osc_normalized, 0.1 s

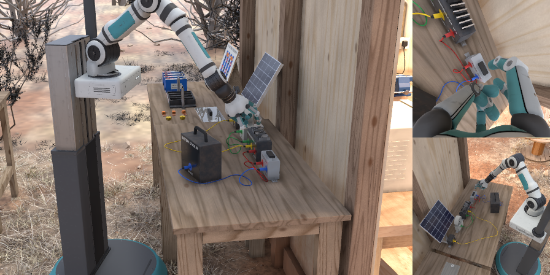R 716 -95 220, 53 33 -78, 51 -86 -1, 46, tips 0 32 91, 33 -11 147, 20 28 147, -16 22 108, 18 6 106. Base. Camera 886 -2178 897, -16 93 -33, 99 17 -1

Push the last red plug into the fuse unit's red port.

done
